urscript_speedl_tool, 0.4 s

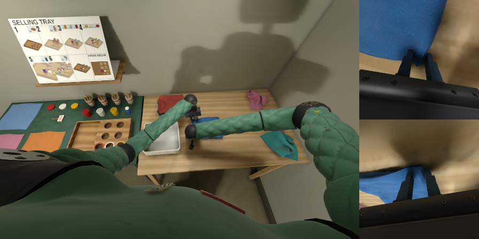R 113 879 435, 21 92 33, -98 20 5, 25. L 111 881 569, 21 97 -8, -98 21 -4, 26. Base. Camera 1679, 0 84 55, 100 0 0

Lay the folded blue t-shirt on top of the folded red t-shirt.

speedl(in_tool([0.002, -0.008, 0.003, 0.00, 0.01, 0.00]), a=5) # right
rq_move(219) # right
speedl(in_tool([0.000, -0.009, 0.001, -0.01, 0.00, 0.00]), a=5) # left
rq_move(216) # left
set_base([0.000, 0.000, 0.000])
